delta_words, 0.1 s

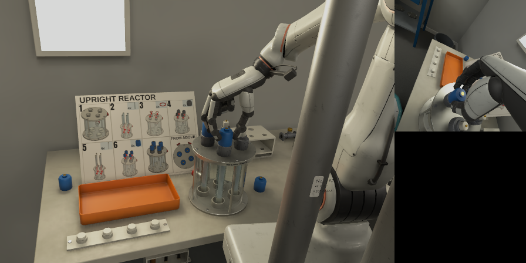R 108 383 824, 0 100 0, -100 0 -1, 29, tips 21 40 176, 34 89 177, 8 91 177, -14 62 79, -31 60 72. Base. Camera 642, 3 42 91, 100 -7 0

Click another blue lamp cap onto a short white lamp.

R right 2 down 13 near 2 tipaway 0 close 15t505542484i497480493m500479492r499500500l501500500 B500500500
